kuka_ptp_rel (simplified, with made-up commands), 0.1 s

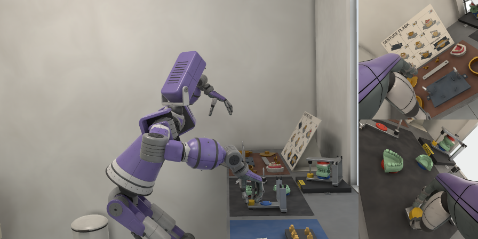R joints 137 94 -117 115 99 -45 -26, 429 -348 35, -1 0 -100, 77 64 -1, 20, tips 14 29 125, 21 63 126, 4 65 125, -13 58 122. L joints -32 74 113 124 99 -98 19, 319 419 292, 0 0 -100, -100 0 0, 96, tips 15 12 123, 21 -106 124, 4 -106 125, -13 -107 122. Torso joints 338. Base. Camera 344 -1876 558, -11 99 -12, 99 11 -6

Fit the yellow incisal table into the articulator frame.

R: GRIP(23.4)
R: SET_thumb({thumb_x 0.4, thumb_y -1.2, thumb_z 0.2})
R: SET_index({index_x 0.1, index_y 1.0, index_z 0.2})
R: SET_ring({ring_x 0.0, ring_y 1.0, ring_z 0.0})
